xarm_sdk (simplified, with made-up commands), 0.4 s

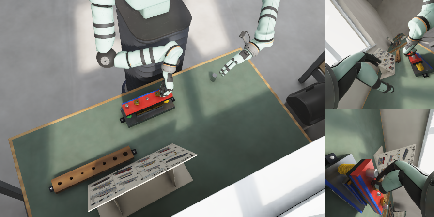R 380 -147 126, -4 -57 -82, 100 -6 0, 0, tips 20 30 102, 14 49 104, 5 37 56. L 456 127 253, 0 -53 -85, -37 79 -49, 69, tips 13 2 105, 20 -80 105, 5 -81 105. Base. Camera 929 -456 1229, -38 23 -89, 44 90 4
right.set_servo_cartesian([379.5, -147.3, 125.7, -179.8, 34.7, 86.5])
right.set_gripper_position(2)
right.move_thumb(19.6, 30.2, 102.0)
right.move_index(13.5, 48.9, 103.5)
right.move_middle(5.4, 37.0, 56.3)
left.set_servo_cartesian([456.0, 127.4, 253.2, -149.9, -10.9, -161.4])
left.set_gripper_position(732)
left.move_thumb(12.6, 1.7, 104.7)
left.move_index(20.0, -80.0, 105.3)
left.move_middle(5.2, -80.6, 105.4)
base.move(0.0, 0.0, 0.0)

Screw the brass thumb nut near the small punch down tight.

right.set_servo_cartesian([378.7, -152.3, 123.1, -179.9, 35.0, 86.4])
right.set_gripper_position(338)
right.move_thumb(8.7, 5.8, 103.8)
right.move_index(12.6, 65.2, 105.1)
right.move_middle(5.5, 35.8, 61.9)
left.set_servo_cartesian([456.0, 125.4, 253.5, -150.0, -10.9, -161.4])
left.set_gripper_position(731)
left.move_thumb(12.4, 2.6, 104.9)
left.move_index(20.0, -81.0, 105.4)
left.move_middle(5.1, -80.4, 105.4)
base.move(-0.1, 0.0, 0.0)
